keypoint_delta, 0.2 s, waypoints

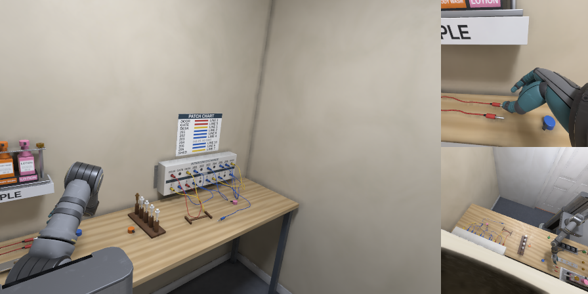R -642 642 931, -71 67 -23, -42 -14 90, 15, tips 13 20 105, 12 59 105, 5 36 62. Base. Camera 777, 3 26 96, 99 -11 0

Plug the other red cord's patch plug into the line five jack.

R442527514560534486550542481t500499500i500500500m500500500 B500500500
